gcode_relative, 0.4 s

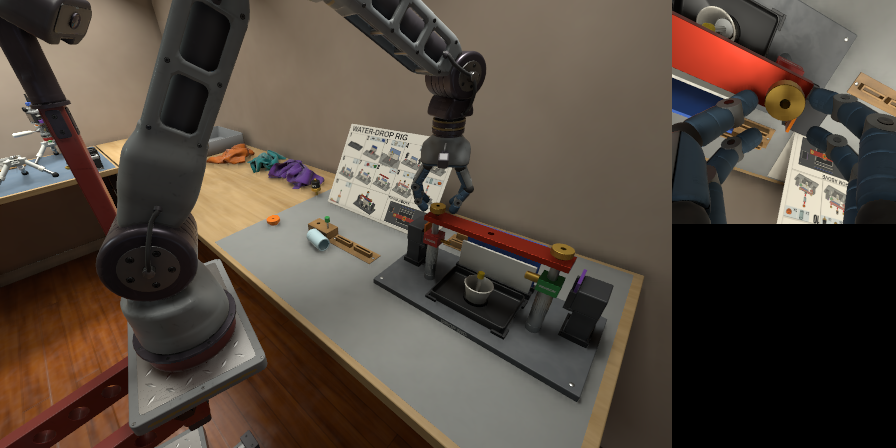R 841 -89 975, 1 0 -100, -64 77 -1, 41, tips 19 -29 147, 18 29 147, -18 28 147, -18 -28 146. Base. Camera 355 -488 1291, 42 75 -52, 85 -52 -6

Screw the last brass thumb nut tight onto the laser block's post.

G91 G1 X-5.0 Y4.4 Z0.1 A-0.3 B0.1 C21.6 S12.3
M100 (thumb) 0.0 10.4 -1.0
M100 (index) 0.0 -11.4 -1.4
M100 (middle) 0.0 -10.9 -1.5
M100 (ring) 0.0 10.7 -1.0
